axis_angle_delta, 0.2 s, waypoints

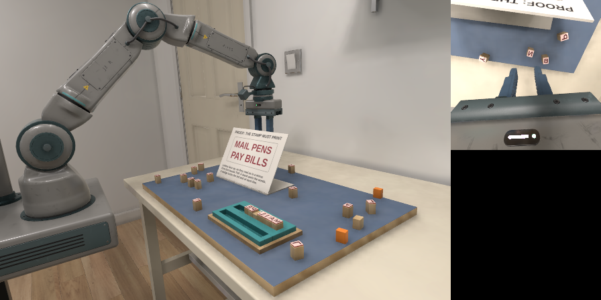R 661 -44 120, 0 1 -100, -32 95 1, 29. Base. Camera 109 -812 299, 46 86 -22, 87 -48 -7

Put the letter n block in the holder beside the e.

position: 0.0 0.0 -0.8; rotation: 0.23 -0.82 0.52 0.3
base: 0.0 0.0 0.0
